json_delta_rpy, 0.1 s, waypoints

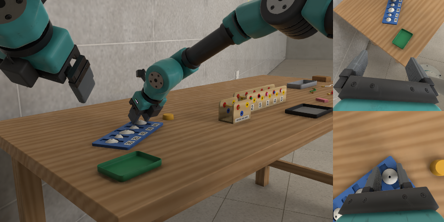R 901 -29 31, 65 12 -75, 17 -98 0, 39. L 506 299 219, 64 -41 -64, -68 -69 -24, 94. Camera 2 397 282, 84 -49 -23, -51 -86 -1

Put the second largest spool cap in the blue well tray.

{"right": {"position": {"x": 0.0, "y": 0.4, "z": 0.4}, "grip": 0.49}}
